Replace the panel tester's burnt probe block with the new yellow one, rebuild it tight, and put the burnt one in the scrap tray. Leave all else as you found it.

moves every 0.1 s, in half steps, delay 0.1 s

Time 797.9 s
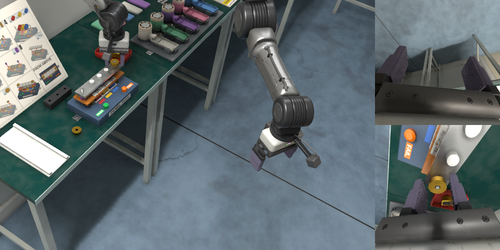C548 R462731517500600500400500490040e405630530 L579708408500600500413500451094e564656488

R486462464500416500500e432520421
R476470436500398500500e422532384
R467478413500394500500e425532361
R461488396500396500500e433528342
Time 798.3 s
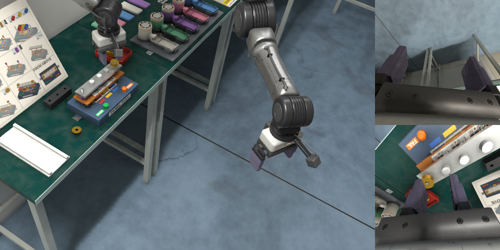C548 R459723508500600500424500435040e392632516 L579708408500600500413500451094e564656488

R457496386500400500500
R454508383500402500500
R455518385500404500500
R458534388500402500500
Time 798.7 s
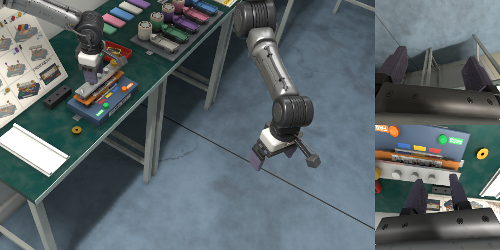C548 R450723487500600500481500402040e380636482 L579708408500600500413500451094e564656488

R459548394500400500500
R466568407500398500500
R472584426500400500500
R484584454500416500500
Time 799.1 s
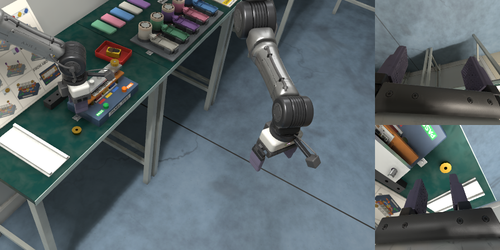C548 R441736462500600500560500420040e380635454 L579708408500600500413500451094e564656488

R491568479500436500500
R497538497500464500500
R500512500
hold
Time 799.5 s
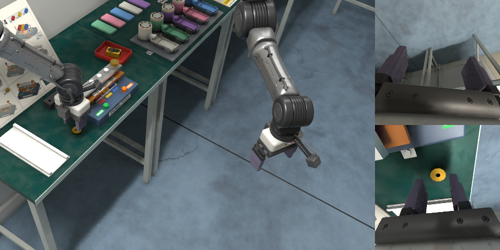C548 R439747457500600500586500449040e387639446 L579708408500600500413500451094e564656488

hold
R500522500
R502544500
R504546501
